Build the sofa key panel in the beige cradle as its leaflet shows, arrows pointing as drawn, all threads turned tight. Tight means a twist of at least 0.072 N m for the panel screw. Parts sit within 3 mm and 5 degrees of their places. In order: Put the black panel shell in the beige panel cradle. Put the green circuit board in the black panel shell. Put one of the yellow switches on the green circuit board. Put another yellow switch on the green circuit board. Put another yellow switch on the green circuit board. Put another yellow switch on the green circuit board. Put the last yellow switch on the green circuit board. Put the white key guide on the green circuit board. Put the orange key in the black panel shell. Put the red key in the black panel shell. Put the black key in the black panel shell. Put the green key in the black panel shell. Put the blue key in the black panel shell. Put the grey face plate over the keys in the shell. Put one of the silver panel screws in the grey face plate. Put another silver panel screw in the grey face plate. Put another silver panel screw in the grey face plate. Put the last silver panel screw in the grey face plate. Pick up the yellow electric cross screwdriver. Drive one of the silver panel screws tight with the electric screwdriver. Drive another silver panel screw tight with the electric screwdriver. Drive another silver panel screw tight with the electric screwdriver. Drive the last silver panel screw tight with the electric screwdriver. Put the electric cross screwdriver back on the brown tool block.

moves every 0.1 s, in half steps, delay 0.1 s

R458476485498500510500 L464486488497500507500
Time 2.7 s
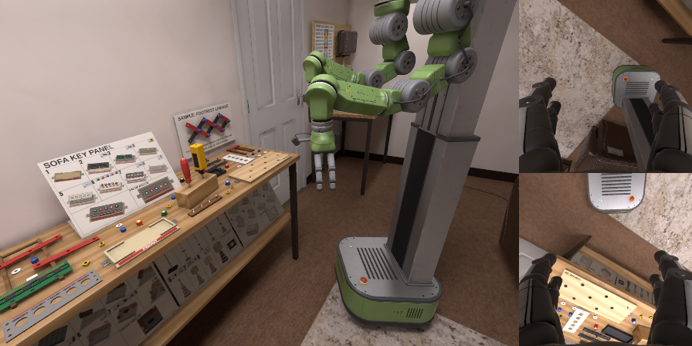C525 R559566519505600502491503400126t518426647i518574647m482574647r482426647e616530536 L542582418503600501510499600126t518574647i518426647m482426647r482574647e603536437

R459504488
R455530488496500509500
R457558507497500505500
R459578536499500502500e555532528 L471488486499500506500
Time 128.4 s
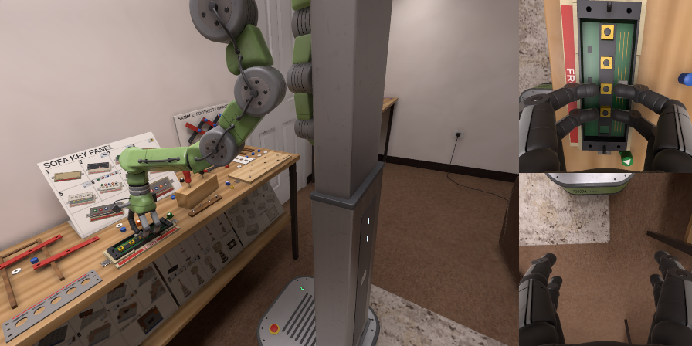C525 R594658506501600500422501563126t518426647i518574647m482574647r482426647e550556458 L391620408488598485421500562018t518517631i518483630m482483631r482517631e479543391

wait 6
L523516489
hold
hold
hold
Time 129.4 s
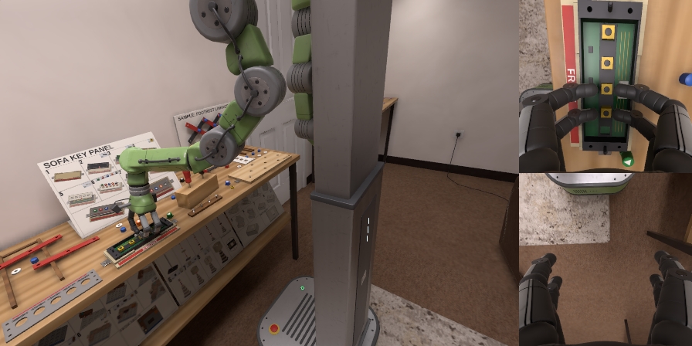C525 R594658506501600500422501563126t518426647i518574647m482574647r482426647e550556458 L391620407488598485421500562018t518517631i518483631m482483631r482518630e479543391

L521500492
L523484493t500502500i500497500m500498500r500502500
L531474499500490496500t500505500i500495500m500495500r500504500
L545478508500478496500r500504500
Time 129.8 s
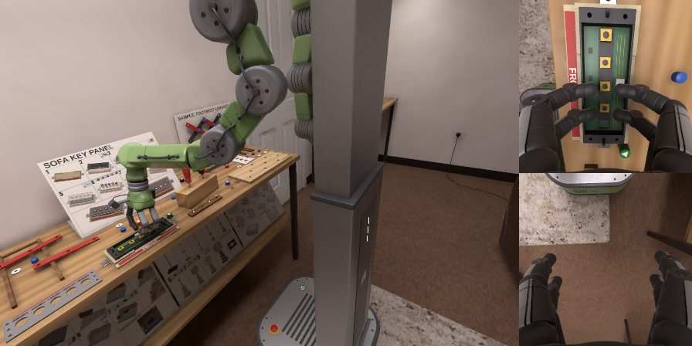C525 R594658506501600500422501563126t518426647i518574647m482574647r482426647e550556458 L391615408488598485421500561020t518518631i518482631m482482631r482518631e480543391

L567486527500460496500t500503500
L587498545499442493500
L599504553499430493500
L605506554499426493500
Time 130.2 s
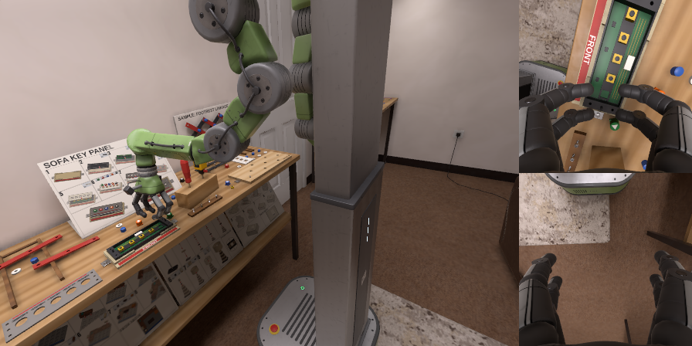C525 R594658506501600500422501563126t518426647i518574647m482574647r482426647e550556458 L402607420494598483403499525028t518522631i518478631m482478631r482522631e483541392

L609508551501426494500
L608508548501426494500
L609510544501426494500
L607508545500426496500
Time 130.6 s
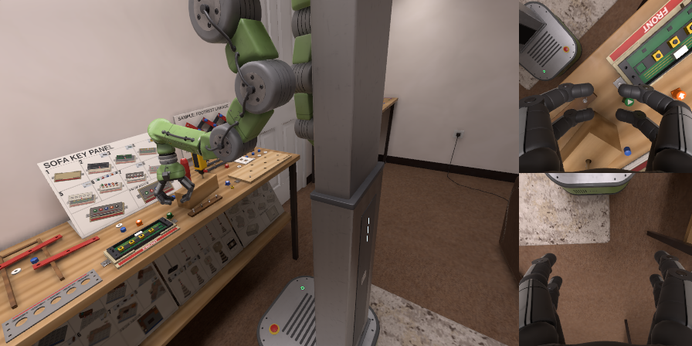C525 R594658506501600500422501563126t518426647i518574647m482574647r482426647e550556458 L420604434503599485404499471028t518522631i518478631m482478631r482522631e488542392

L604508546500426496500e468506540
L600508551502426496500e467506542
L595508556501426498500
L591510560503426499500
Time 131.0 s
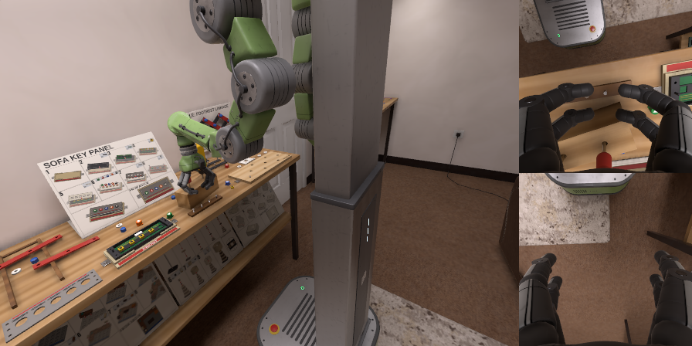C525 R594658506501600500422501563126t518426647i518574647m482574647r482426647e550556458 L435603446509599490428499430028t518522631i518478631m482478631r482522631e490543391

L582512569502426501500
L578516574502426501500
L570520581504426502500
L560526583504428502500
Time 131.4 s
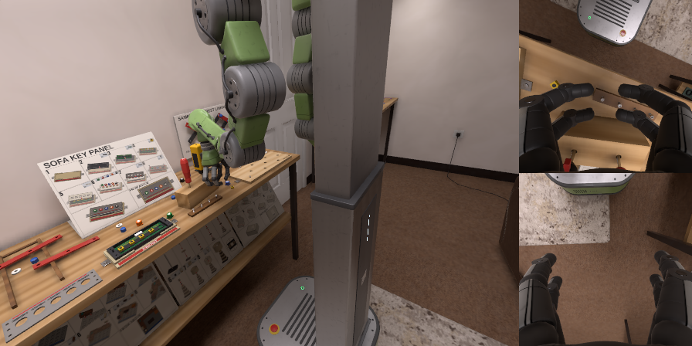C525 R594658506501600500422501563126t518426647i518574647m482574647r482426647e550556458 L451604462511599496475499403028t518522631i518478631m482478631r482522631e491547391

L547528579502434501500
L537528572502442501500
L525524560502456501500
L517522548502470501500
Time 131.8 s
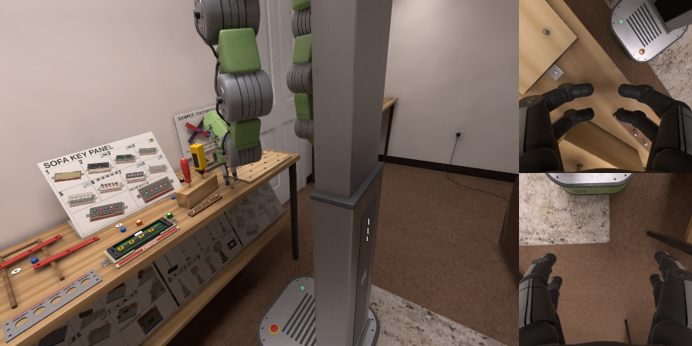C525 R594658506501600500422501563126t518426647i518574647m482574647r482426647e550556458 L460610480510600501523499403028t518522631i518478631m482478631r482522631e489550401

L513518539503484499500
L511516529
L508510515
hold
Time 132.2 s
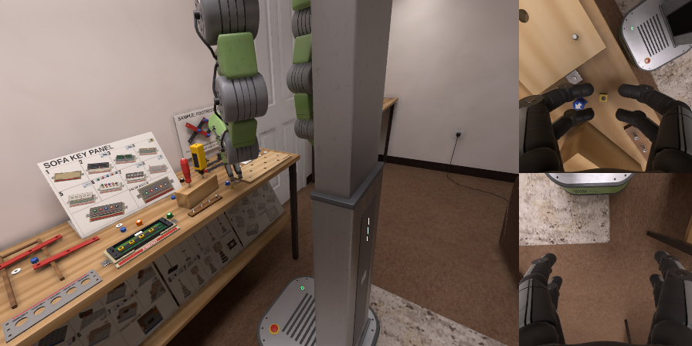C525 R594658506501600500422501563126t518426647i518574647m482574647r482426647e550556458 L462613487510599503530499405028t518522631i518478631m482478631r482522631e488550405

hold
L504504495
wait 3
L504506495
hold
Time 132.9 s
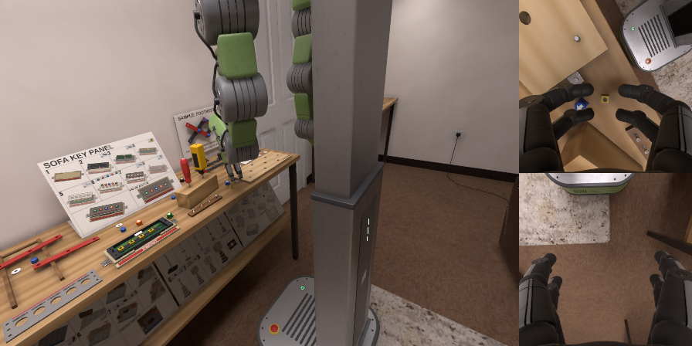C525 R594658506501600500422501563126t518426647i518574647m482574647r482426647e550556458 L462613487510599503530500405028t518522631i518478631m482478631r482522631e488550406

hold
hold
L505512494499516502500t500497499i500501499m500502499r500499499
L504520491499532502500t500496499i500504499m500504499r500496499
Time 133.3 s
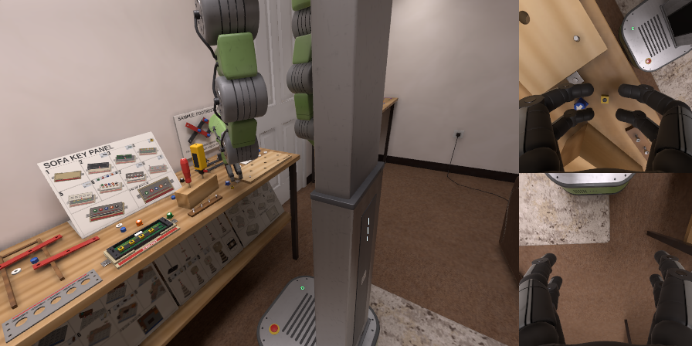C525 R594658506501600500422501563126t518426647i518574647m482574647r482426647e550556458 L462614487510599503526500403027t518522631i518478630m482478631r482522630e488550406

L504524491499538502500t500498500i500501500m500501500r500499500
L503524493500534500500t500498499i500503499m500502499r500497499
L503528493500522500500m500502499
L503534495500510500500m500502499
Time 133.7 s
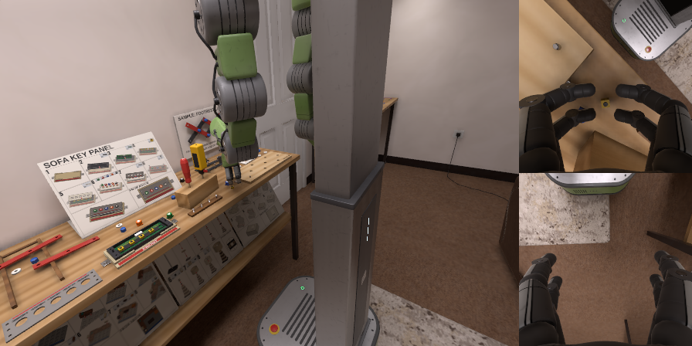C525 R594658506501600500422501563126t518426647i518574647m482574647r482426647e550556458 L462618486510599500503500400021t518518629i518481629m482481630r482519629e488550407

L504534495t500499500r500499500
L504528495t500501501i500500501m500500501r500500501
L504516495t500500501i500502500m500502500r500498500
Lt500497501i500503501m500503501r500497501
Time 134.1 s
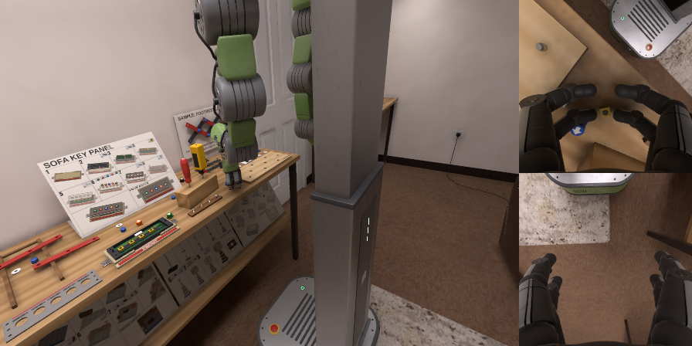C525 R594658506501600500422501563126t518426647i518574647m482574647r482426647e550556458 L462624486511599500502499400020t518518630i518482630m482482630r482518630e487551407

Lt500496501i500504501m500504501r500496501
L504504495t500496501i500504501m500504501r500496501
Lt500496500i500504500m500505500r500495500
Li500505500
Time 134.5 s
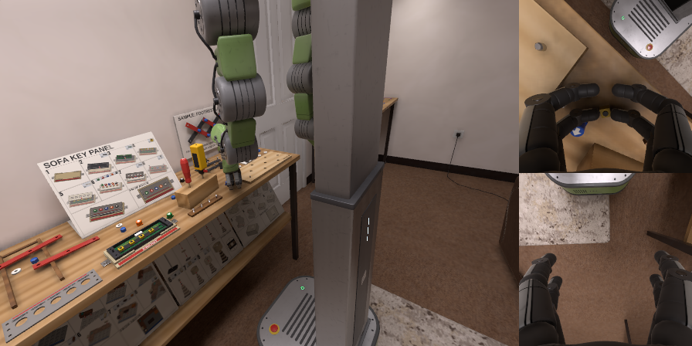C525 R594658506501600500422501563126t518426647i518574647m482574647r482426647e550556458 L462624486510599500502500400012t518514631i518486631m482486631r482514631e487551407

Lt500501500i500501500m500501500r500499500
Lt500501499i500502499m500503498r500497498
hold
hold
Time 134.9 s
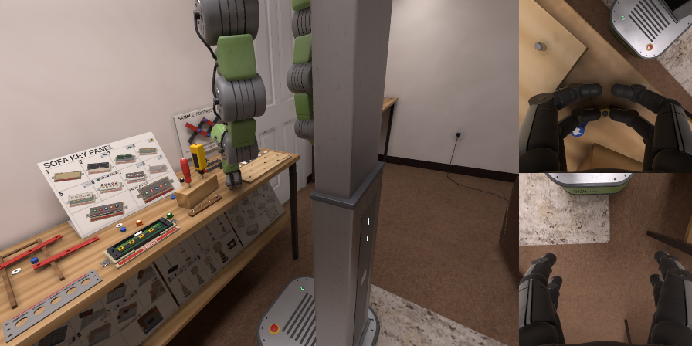C525 R594658506501600500422501563126t518426647i518574647m482574647r482426647e550556458 L462624486510599500502500400009t518514630i518489630m482487630r482513630e487551407

hold
hold
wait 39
L504490495
L504474495
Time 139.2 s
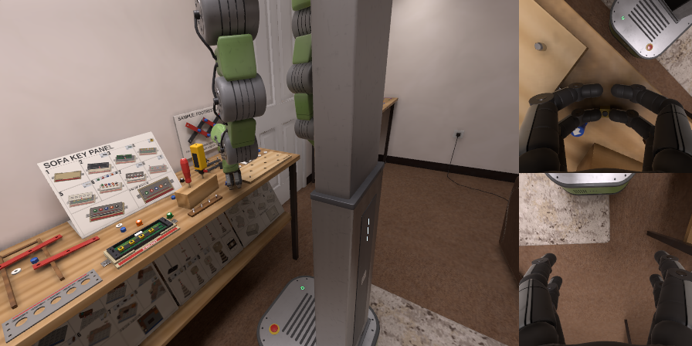C525 R594658506501600500422501563126t518426647i518574647m482574647r482426647e550556458 L462623485510599500502499400008t518514630i518489629m482487630r482512630e487551407

L503456499
L499442502
L484422515
L470408526
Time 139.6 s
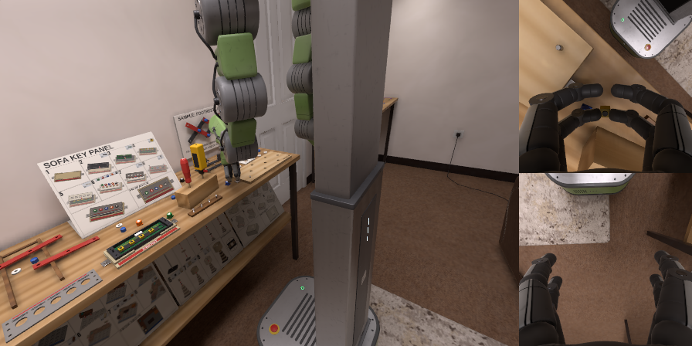C525 R594658506500600500422501563126t518426647i518574647m482574647r482426647e550556458 L460610487510599500502500400008t518514630i518489629m482487630r482512630e487549408

L460402530
L460408519
L478434472
L498470420
